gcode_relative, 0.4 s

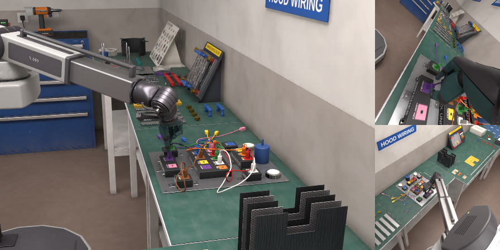R 619 -323 80, 9 2 -100, 18 98 4, 13, tips 16 26 122, 15 69 123, 6 39 92, -9 32 78, -18 32 70. Base. Camera 452 -1829 678, 15 93 -33, 99 -15 0

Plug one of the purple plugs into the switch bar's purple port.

G91 G1 X-0.6 Y-0.1 Z9.7 A0.0 B0.0 C0.0 S12.0
M100 (middle) 0.0 -1.0 -2.6
